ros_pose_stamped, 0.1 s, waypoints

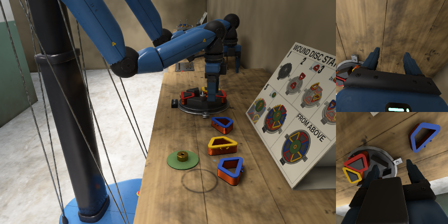R 474 28 90, 0 1 -100, -10 -100 -1, 78. L 536 364 88, 0 0 -100, 99 16 0, 66. Base. Camera 506 -865 420, -21 89 -41, 98 20 -6
right_pose: {position: {x: 0.4739, y: 0.0284, z: 0.0898}, orientation: {x: -0.999, y: 0.048, z: 0.000, w: 0.003}}
right_gripper: {position: 0.0780}
left_pose: {position: {x: 0.5362, y: 0.3640, z: 0.0881}, orientation: {x: -0.647, y: -0.762, z: 0.000, w: 0.000}}
left_gripper: {position: 0.0660}
base: {forward: 0.0000, left: 0.0000, turn_left: 0.000}

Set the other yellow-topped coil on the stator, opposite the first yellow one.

right_pose: {position: {x: 0.4886, y: -0.0911, z: 0.0898}, orientation: {x: -0.998, y: -0.064, z: -0.001, w: 0.001}}
left_pose: {position: {x: 0.5368, y: 0.3639, z: 0.0888}, orientation: {x: -0.647, y: -0.763, z: 0.001, w: 0.004}}
base: {forward: 0.0003, left: 0.0006, turn_left: 0.000}
